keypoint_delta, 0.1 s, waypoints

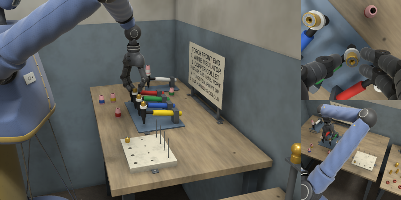R -86 474 1355, 0 100 -1, -85 0 53, 29, tips 0 -27 177, 15 24 178, -15 25 178. Base. Camera 611, -1 37 93, 100 2 0

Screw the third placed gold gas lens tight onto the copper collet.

R500500501511500520488500481t500500500i500500500m500500500 B500500500
